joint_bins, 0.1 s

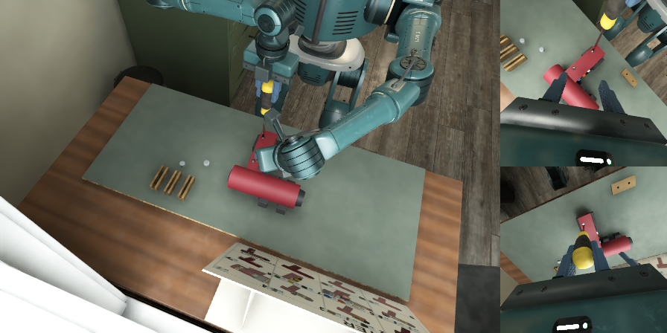R joints 106 24 -84 101 -73 99 -94, 407 -50 236, 0 1 -100, 12 99 1, 28. L joints 96 4 -100 38 -43 101 73, 519 6 169, -49 -36 -79, -60 80 0, 60. Torso joints 345. Base. Camera 973 99 839, -51 -16 -85, -36 93 3

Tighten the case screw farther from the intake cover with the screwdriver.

126 127 130 128 126 130 105 43 128 128 128 128 128 128 128 138 128 128 128 128
